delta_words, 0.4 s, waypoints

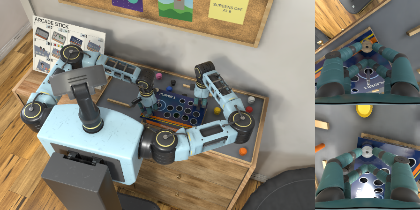R 183 1139 851, 0 100 0, -13 0 -99, 17, tips 18 -17 131, 19 16 131, -19 5 126, -19 -5 126. L -61 1138 806, 1 100 0, -61 0 79, 17, tips 18 16 130, 19 -17 131, -19 -5 127, -19 6 127. Base. Camera 1227, -1 81 59, 100 1 0

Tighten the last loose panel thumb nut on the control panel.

R right 12 away 14 cw 64 close 14t500522490i500471484m500483490r500517490 L right 2 near 19 cw 62 close 15t500481492i500533483m500519488r500481489 B500500500
